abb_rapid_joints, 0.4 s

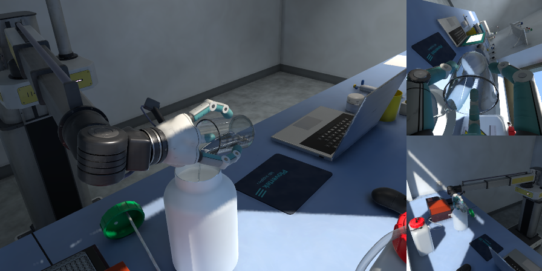R joints 10 266 261 76 -100 -33, 1002 75 279, -1 97 -24, 86 13 49, 63, tips 0 -42 147, 31 18 146, -35 20 146. Torso joints 758. Camera 1446 -327 593, -69 55 -47, 65 76 -7
MoveAbsJ [9.7,266.3,260.7,76.0,-99.8,-32.7], vmax, fine, tool0;
g_MoveTo 62.8;
Set_thumb [0.0,-42.2,146.7];
Set_index [31.2,18.2,146.3];
Set_middle [-34.6,20.0,146.5];
Set_torso [758.3];

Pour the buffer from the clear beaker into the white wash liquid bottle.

MoveAbsJ [10.0,266.6,260.9,78.9,-100.2,-32.2], vmax, fine, tool0;
g_MoveTo 48.3;
Set_thumb [0.0,-21.5,141.5];
Set_index [9.4,5.6,137.4];
Set_middle [-10.1,6.1,137.5];
